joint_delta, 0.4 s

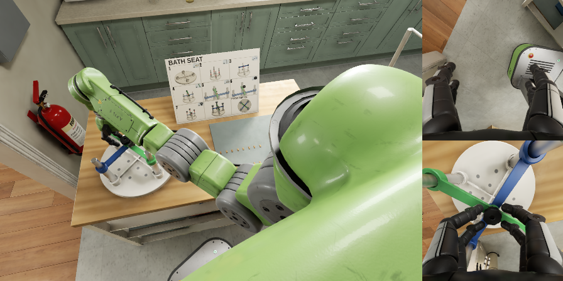R joints -14 19 56 30 131 134 -83, 593 -64 1017, -1 0 -100, -67 -74 0, 30, tips 18 -23 147, 18 23 146, -18 23 147, -18 -23 147. L joints 71 -16 12 87 31 -100 58, 174 461 735, 0 0 -100, 14 -99 0, 126, tips 18 74 147, 18 -74 147, -18 -74 147, -18 74 147. Torso joints 806. Base. Head -40 57. Camera 86 -44 1639, 41 -35 -84, -64 -76 0

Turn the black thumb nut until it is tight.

R499485569418533446030479t500512500i500488500m500488500r500512500 B500500500
